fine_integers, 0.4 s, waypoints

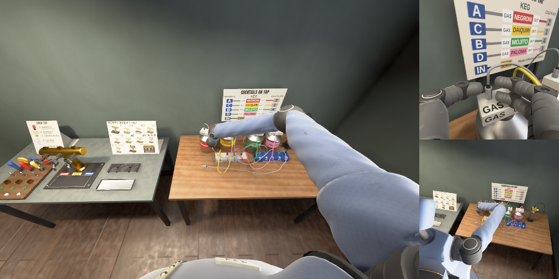R 1035 -210 245, 84 -51 -17, -53 -84 -9, 22, tips 0 -23 159, 15 20 160, -15 22 160. Base. Camera 142 -11 971, 71 -5 -70, -8 -100 0
103537,-21017,24534,20894,-6885,18083,2170,0,-2327,15873,1517,1959,16021,-1517,2228,15976,0,0,0

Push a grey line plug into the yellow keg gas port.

99470,-19138,27087,20867,-6866,18117,3229,0,-3027,15873,1517,2458,16021,-1517,2447,16022,5,20,2
